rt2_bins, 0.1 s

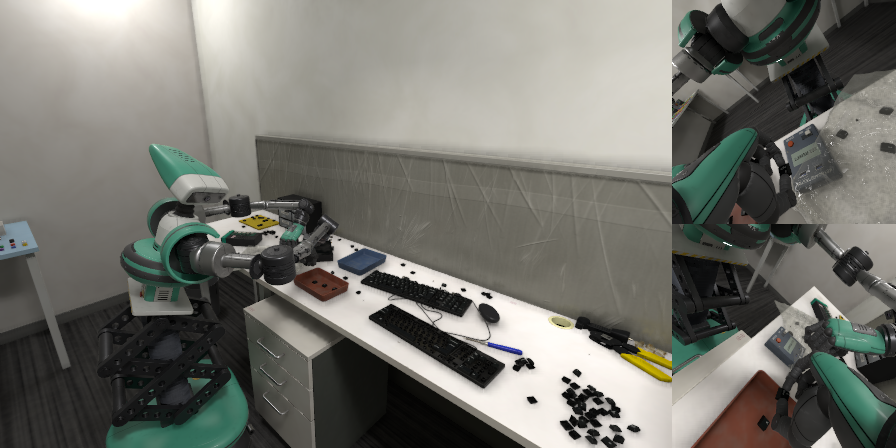R 516 -178 88, 1 1 -100, -32 95 0, 3, tips 18 33 106, 18 59 108, 6 44 65, -10 42 57, -22 41 52. L 507 -28 84, 0 0 -100, 94 33 -1, 4, tips 18 -33 106, 18 -60 108, 6 -44 64, -10 -42 57, -22 -42 52. Base. Camera -64 -1314 702, 51 80 -33, 84 -54 -1

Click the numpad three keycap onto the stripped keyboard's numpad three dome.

0 128 128 128 128 128 128 255 128 128 128 128 128 128 128 128 128 128 128 128 128 128 128 128 128 128 128 128 128 255 128 128 128 128 128 128 128 128 128 128 128 128 128 128 128 126 104 127
